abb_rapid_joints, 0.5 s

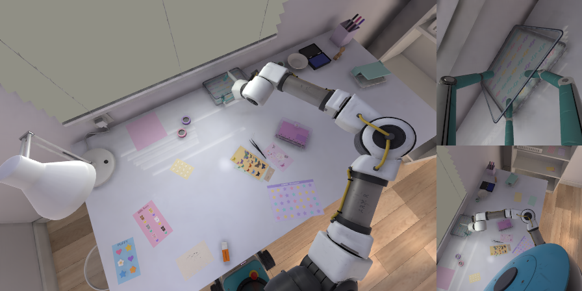R joints -24 133 41 80 -86 38 30, 911 -347 44, 69 -4 -72, -72 -6 -69, 72, tips 0 -42 200, 37 22 200, -37 21 199. Torso joints 57. Base. Head -29 69. Camera 437 -34 761, 31 -17 -93, -48 -88 0
MoveAbsJ [-24.4,132.6,40.8,79.8,-86.2,37.8,30.0], vmax, fine, tool0;
g_MoveTo 72.4;
Set_thumb [0.0,-42.3,199.6];
Set_index [37.2,21.6,200.1];
Set_middle [-36.6,21.4,199.3];
Set_torso [56.6];
Set_base [0.0,0.0,0.0];
Set_head [-28.7,68.7];

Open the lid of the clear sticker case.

MoveAbsJ [-27.8,130.9,42.9,76.6,-79.3,38.4,23.7], vmax, fine, tool0;
g_MoveTo 72.1;
Set_thumb [0.0,-41.9,199.7];
Set_index [36.7,21.2,199.7];
Set_middle [-37.0,21.9,199.8];
Set_base [0.1,0.0,0.0];
